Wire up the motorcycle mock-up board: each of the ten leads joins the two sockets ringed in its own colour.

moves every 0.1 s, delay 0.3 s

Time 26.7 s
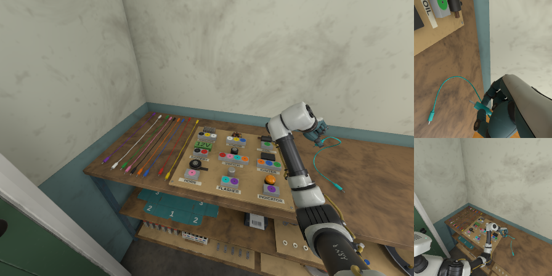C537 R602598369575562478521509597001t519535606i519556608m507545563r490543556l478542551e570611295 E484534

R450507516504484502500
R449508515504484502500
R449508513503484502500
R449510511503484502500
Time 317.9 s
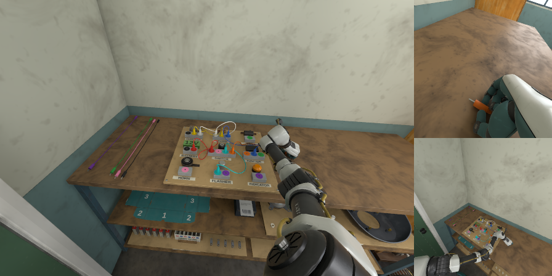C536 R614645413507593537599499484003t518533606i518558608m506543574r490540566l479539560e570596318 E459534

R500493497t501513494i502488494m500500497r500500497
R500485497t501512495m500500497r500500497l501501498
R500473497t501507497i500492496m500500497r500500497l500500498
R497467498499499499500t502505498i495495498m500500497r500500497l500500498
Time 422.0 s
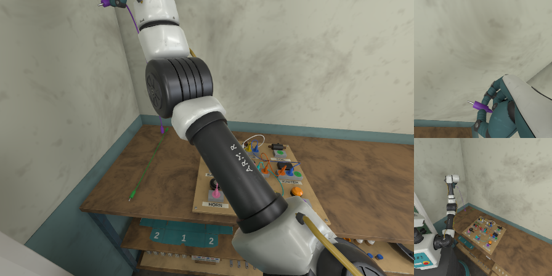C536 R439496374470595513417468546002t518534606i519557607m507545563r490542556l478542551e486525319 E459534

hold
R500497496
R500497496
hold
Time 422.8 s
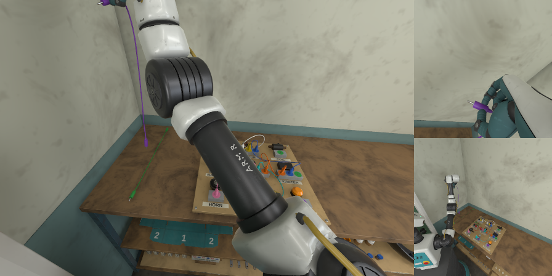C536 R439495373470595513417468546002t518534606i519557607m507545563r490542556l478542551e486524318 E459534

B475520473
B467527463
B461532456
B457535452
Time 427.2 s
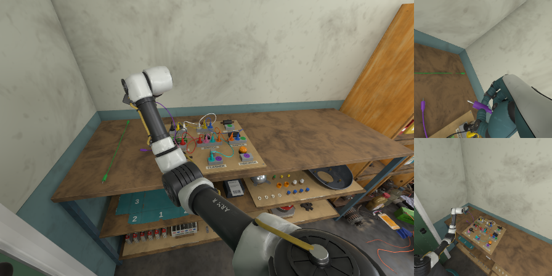C536 R446580402501592538428474565002t519534606i519557608m507545563r490543556l478542551e490596317 E459534

R548522498503508492500
R549520496503508491500
R549520495504508490500i501494496
R548520493504507490500i501495497
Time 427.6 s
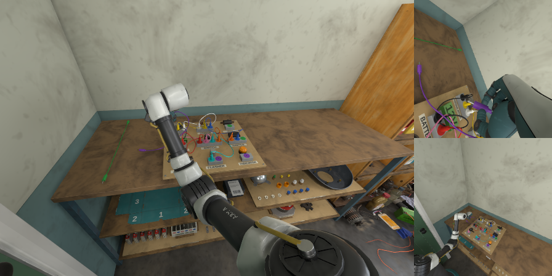C536 R467591403517589542433479571002t519534606i518557608m507545563r490543556l478542551e502608315 E459534

R549520491503507490500
R549519490503508489500i501494497
R548520489503508488500
R547521487502507488500
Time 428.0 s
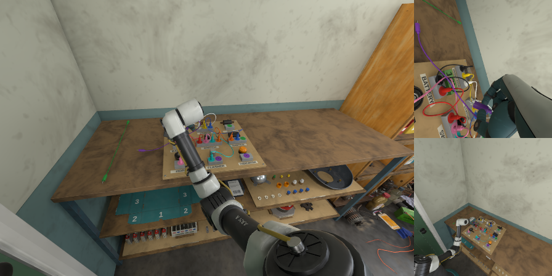C536 R488601401533583544438483577002t519534606i519557607m507545563r490543556l478542551e519618312 E459534

R546522485502506488500t500507497i501493496
R543522485501506488500t500506498i501494497r500501499
R537521486501505489500t500505498i501495497
R522523491500503493500t501505498
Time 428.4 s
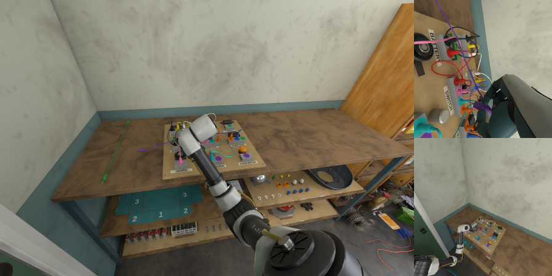C536 R509610397551574543445490583002t519534606i519557607m507545563r490543556l478542551e538623306 E459534

R507525496
R499521498
R499515499
R499506499
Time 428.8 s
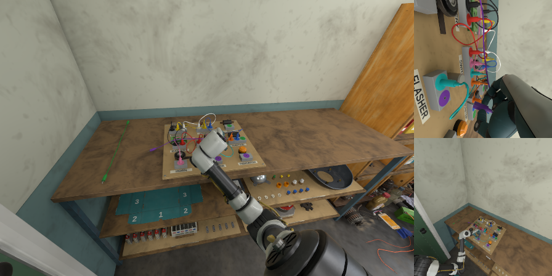C536 R522620392562567540449496586002t518534606i519557607m507545563r490543556l478542551e549626300 E459534

hold
hold
hold
hold
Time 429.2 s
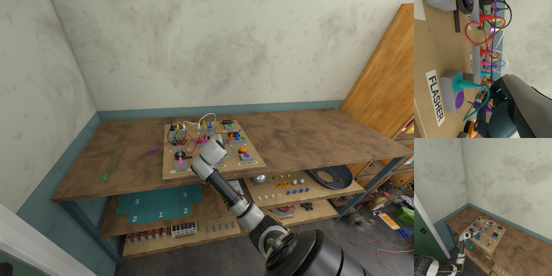C536 R522626392563567540449496586002t518534606i519557607m507545563r490543556l478542551e549627297 E459534

hold
R499498501
hold
hold
hold
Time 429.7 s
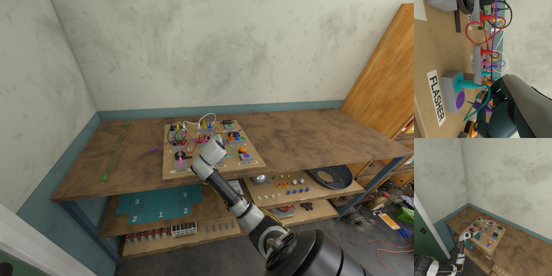C536 R522626392563567540449496586002t518534606i519557607m507545563r490543556l478542551e549627298 E459534

R501503499
R502507499
R501508499t500506497i501494498
R500505498
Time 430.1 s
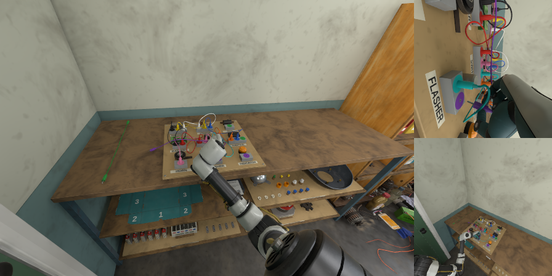C536 R522626393562567540449496586002t518534606i519557607m507545563r490543556l478542551e549627297 E459534

R499502498
hold
R499500497t501508496i502492496
R498501497500500500500t501510495i502491495
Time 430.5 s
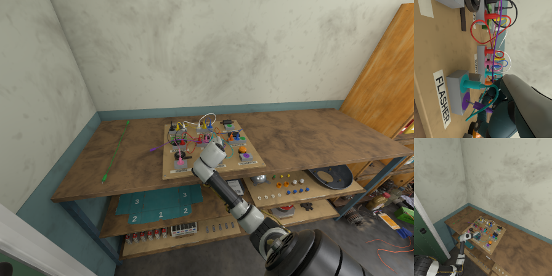C536 R523629393563567540449496586002t517534606i518557608m507545563r490543556l478542551e550628296 E459534

R498501496t501511495i502489495
R498501496t502512494i502488493
R497501496t502513493i502487492
R495500496t502514493i502486492
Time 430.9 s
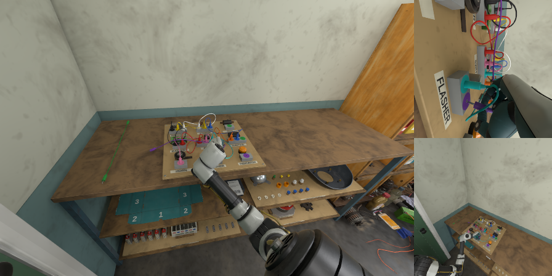C536 R522629392562567541449496586001t517535606i520557608m507545563r490543556l478542551e549628296 E459534

R495499496t501510495i502490495
R494499496t501509496i502491496
R494499496t502510495i502490494
R495500497t502512494i502488493
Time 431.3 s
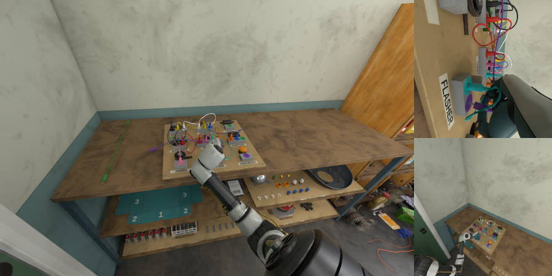C536 R520630391563567540449496586001t517535606i519557608m507545563r490543556l478542551e547629295 E459534

R497500498t502513493i502487492
R498500498t502515492i501485491
hold
hold
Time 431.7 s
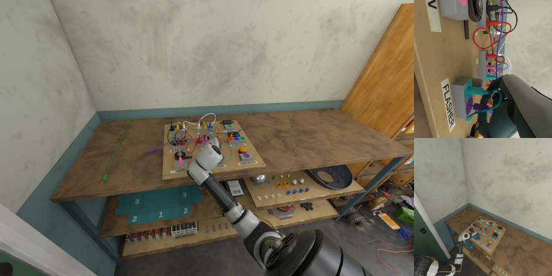C536 R519630391562567540449496586001t517535606i521557609m507545563r490543556l478542551e545630294 E459534

Ri501485490
R500500497t504521486i503479484m500500501r500500501
R500503497t506527480i505474478
R500506498t505526482i505475480
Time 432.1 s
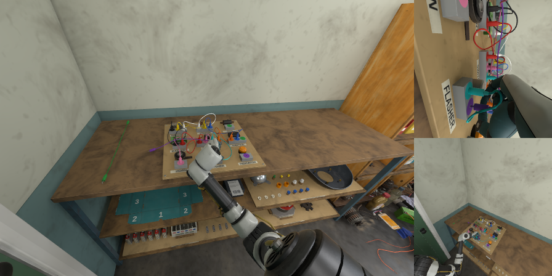C536 R519630391563567540449496586001t516535606i520557609m507545563r490543556l478542551e545630294 E459534

R500508499t506528480i507473478m500500499r500500499
R500510499i507473477
R501511499
R502511499
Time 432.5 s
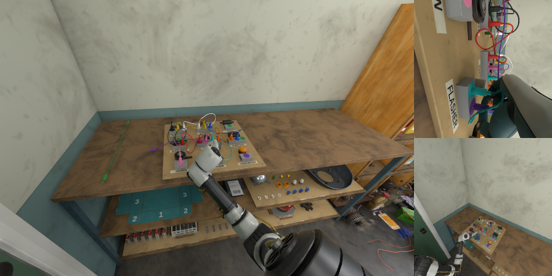C536 R519632390562567541449496586000t515536606i518557609m506545563r490543556l478542551e545631293 E459534

R501512500
R499513501
R499514500
R499514499
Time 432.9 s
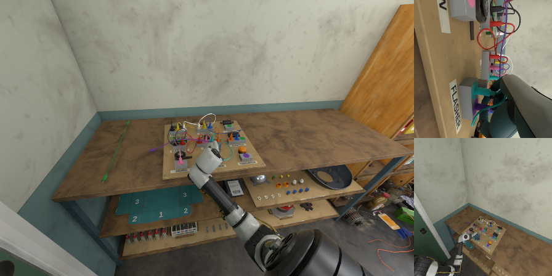C536 R519633391562566542449494586000t515536605i518558609m506545562r490543556l478542551e546631293 E459534

R500514499
R500513500
hold
hold
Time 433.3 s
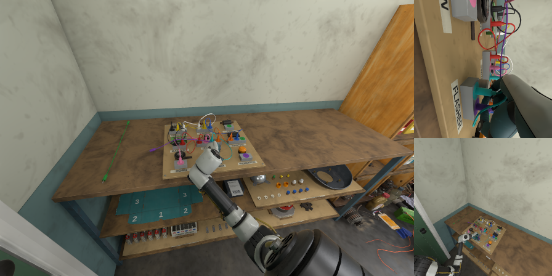C536 R519634391562566542449494586000t513537605i518558609m506545562r490543556l478542551e545631293 E459534

R500506501
R499500501
R499496500
R499494500
R499496500
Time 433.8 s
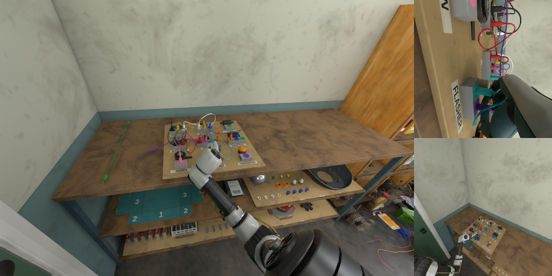C536 R519633391562567541449495586000t513537605i518558609m506545562r490543556l478542551e545631293 E459534

R499500500t507525483i507474479
R499501500t507527480i507472476
hold
hold
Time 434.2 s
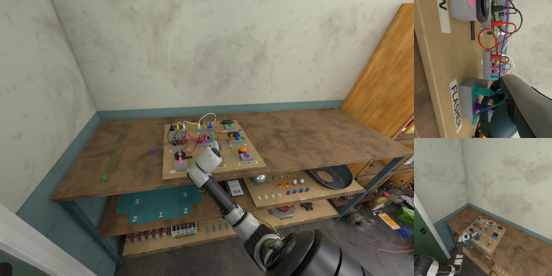C536 R519633390562567540449496586000t514537606i518558609m506545562r490543556l478542551e545631292 E459534

R499500500t507524484i506475480m500500501r500500501l500500501
Rt505510494i503490491m500499505r500499502l501499503
R498499499t502491502i499509498m500499509r500498505l501498507
R497498498t501485501i498517499m500501508r500498508l500499504
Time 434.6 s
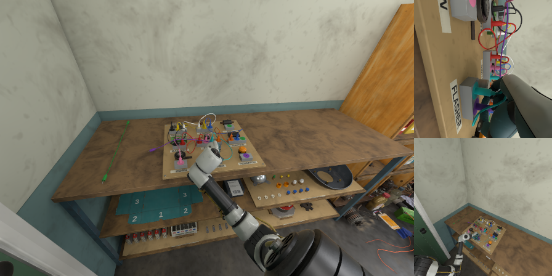C536 R519633390562567541449496586000t514537606i518558609m506545563r490543556l478542551e545631293 E459534

R494492496t501481502i496519500m500500506r500498508l500499502
R492485495t501485500i498510500m500500504r500499507l500500502
R489476493t500495500i499502500m500499503r500500503
R488468491r500501500
